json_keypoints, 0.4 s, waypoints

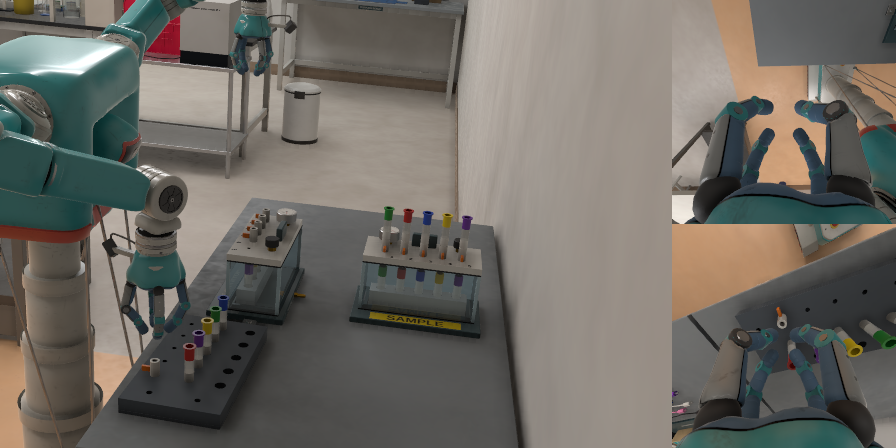R 296 -397 931, 0 0 -100, 94 33 0, 22, tips 0 -18 123, 18 0 123, 0 18 123, -18 0 123. L 320 439 1170, -1 0 -100, 62 -78 0, 36, tips 0 25 123, 25 0 123, 0 -25 123, -25 0 123. Base. Camera 564 -1541 1555, -1 93 -36, 100 4 8
{"right": {"points": [295.4, -396.7, 1050.6, 275.9, -403.5, 930.5, 315.7, -389.5, 930.6], "thumb": [0.0, -17.6, 123.1], "index": [18.0, 0.0, 123.3], "middle": [0.0, 18.0, 123.2], "ring": [-18.2, 0.0, 123.0]}, "left": {"points": [321.3, 439.4, 1289.7, 338.0, 417.0, 1169.7, 303.0, 461.2, 1169.8], "thumb": [0.0, 24.7, 122.9], "index": [24.5, 0.0, 123.4], "middle": [0.0, -25.0, 122.9], "ring": [-24.6, 0.0, 122.9]}, "base": [0.0, 0.0, 0.000]}

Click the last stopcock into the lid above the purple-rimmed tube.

{"right": {"points": [293.9, -398.8, 993.9, 273.4, -405.8, 874.0, 313.6, -392.7, 873.8], "thumb": [0.0, -17.0, 123.1], "index": [17.9, 0.0, 123.3], "middle": [0.0, 18.1, 122.5], "ring": [-18.3, 0.0, 123.0]}, "left": {"points": [322.0, 439.6, 1289.5, 338.5, 417.4, 1169.4, 303.7, 461.3, 1169.6], "thumb": [0.0, 24.6, 122.8], "index": [24.4, 0.0, 123.5], "middle": [0.0, -24.8, 122.8], "ring": [-24.5, 0.0, 122.9]}, "base": [-0.2, 0.0, 0.000]}
